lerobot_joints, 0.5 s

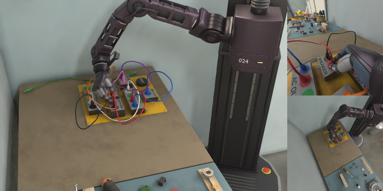R joints 150 59 121 85 -115 -63 -92, 312 -514 51, 20 59 -78, 95 -32 0, 0, tips 15 30 104, 14 47 105, 5 38 53, -9 36 47, -18 35 42. Torso joints 575. Base. Camera 1415 -100 829, -81 -21 -55, -24 97 -1
{"j1.pos": 149.9, "j2.pos": 59.5, "j3.pos": 120.9, "j4.pos": 85.1, "j5.pos": -114.6, "j6.pos": -62.6, "j7.pos": -92.1, "grip.pos": 0, "thumb_x.pos": 14.7, "thumb_y.pos": 30.0, "thumb_z.pos": 103.8, "index_x.pos": 14.0, "index_y.pos": 47.4, "index_z.pos": 105.4, "middle_x.pos": 5.3, "middle_y.pos": 37.7, "middle_z.pos": 52.5, "ring_x.pos": -8.8, "ring_y.pos": 35.7, "ring_z.pos": 46.8, "little_x.pos": -18.3, "little_y.pos": 35.4, "little_z.pos": 42.4, "t1.pos": 574.6, "forward.pos": 0.0, "left.pos": 0.0, "turn_left.pos": 0.0}

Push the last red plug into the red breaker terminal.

{"j1.pos": 147.6, "j2.pos": 60.5, "j3.pos": 122.8, "j4.pos": 82.9, "j5.pos": -116.8, "j6.pos": -63.6, "j7.pos": -91.4, "grip.pos": 0, "thumb_x.pos": 17.0, "thumb_y.pos": 61.5, "thumb_z.pos": 86.9, "index_x.pos": 20.8, "index_y.pos": 14.4, "index_z.pos": 84.4, "middle_x.pos": 5.3, "middle_y.pos": 37.8, "middle_z.pos": 52.5, "ring_x.pos": -9.0, "ring_y.pos": 35.9, "ring_z.pos": 46.6, "little_x.pos": -18.0, "little_y.pos": 35.4, "little_z.pos": 42.3, "t1.pos": 574.8, "forward.pos": 0.0, "left.pos": 0.0, "turn_left.pos": 0.0}
